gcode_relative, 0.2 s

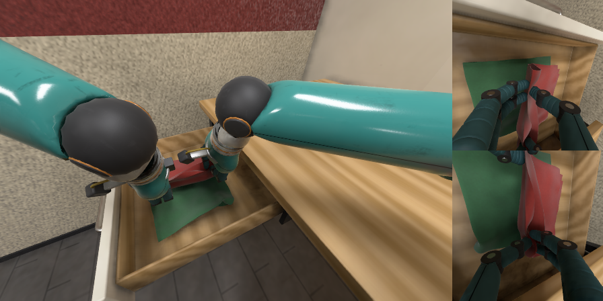R 460 66 764, 38 28 -88, 76 45 47, 0, tips 0 -1 143, 12 11 148, -12 14 144. L 397 179 761, 41 24 -88, 76 46 47, 0, tips 0 11 145, 12 -5 146, -12 -6 146. Base. Head 5 40. Camera 193 8 1052, 76 7 -64, 9 -100 0

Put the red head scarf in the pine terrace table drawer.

T1 G91 G1 X-9.1 Y-5.0 Z-8.4 A-0.7 B1.0 C0.1 S0.0
T2 G91 G1 X-9.2 Y-5.0 Z-9.2 A-0.6 B1.2 C0.2 S0.0
